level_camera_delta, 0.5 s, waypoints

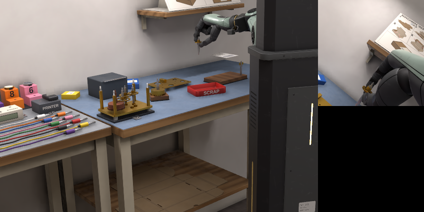R 152 323 1983, -50 75 42, -58 -66 48, 4, tips 20 39 148, 22 70 150, 9 54 75, -14 51 68. Base. Camera 510, -1 29 96, 100 4 0

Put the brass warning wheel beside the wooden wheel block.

R570570560500502499496t502513496i502487495m500499501r500500500 B500500500
